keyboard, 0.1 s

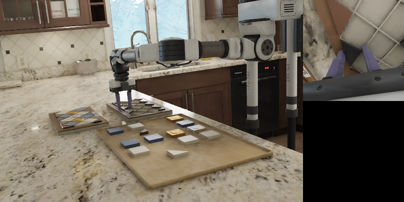R -151 318 1435, 0 100 0, 92 0 39, 40. Base. Camera 348, -2 21 98, 100 9 0

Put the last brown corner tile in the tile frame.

> r2 z9
